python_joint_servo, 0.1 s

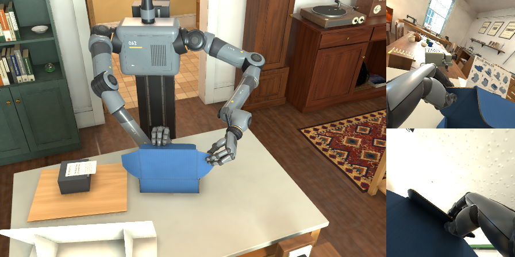R joints 76 5 -126 58 -30 -110 142, 623 95 1008, 99 0 10, -10 0 99, 6, tips 17 36 123, 24 59 126, 6 59 125, -14 58 122. L joints 23 73 -39 102 71 -7 74, 665 271 981, 32 -84 -43, -94 -35 -2, 0, tips 17 -36 123, 24 -50 124, 6 -52 123, -14 -43 56. Torso joints 665. Base. Camera 1665 204 1829, -81 0 -58, 0 100 1
right.servo_j([1.329, 0.084, -2.200, 1.007, -0.521, -1.928, 2.472])
right.gripper.move(0.006)
right.move_thumb(0.017, 0.036, 0.123)
right.move_index(0.024, 0.059, 0.126)
right.move_middle(0.006, 0.059, 0.125)
right.move_ring(-0.014, 0.058, 0.122)
left.servo_j([0.408, 1.277, -0.689, 1.782, 1.243, -0.125, 1.295])
left.gripper.move(0.000)
left.move_thumb(0.017, -0.036, 0.123)
left.move_index(0.024, -0.050, 0.124)
left.move_middle(0.006, -0.052, 0.123)
left.move_ring(-0.014, -0.043, 0.056)
torso.move(0.665)
base.move(0.000, 0.000, 0.000)

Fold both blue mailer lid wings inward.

right.servo_j([1.326, 0.083, -2.199, 1.003, -0.516, -1.923, 2.471])
right.gripper.move(0.025)
right.move_thumb(0.017, 0.025, 0.123)
right.move_index(0.025, 0.073, 0.125)
right.move_middle(0.006, 0.069, 0.124)
right.move_ring(-0.015, 0.073, 0.122)
left.servo_j([0.410, 1.279, -0.690, 1.781, 1.247, -0.124, 1.294])
left.move_thumb(0.020, -0.053, 0.117)
left.move_index(0.023, -0.042, 0.121)
left.move_middle(0.006, -0.045, 0.120)
left.move_ring(-0.013, -0.043, 0.056)
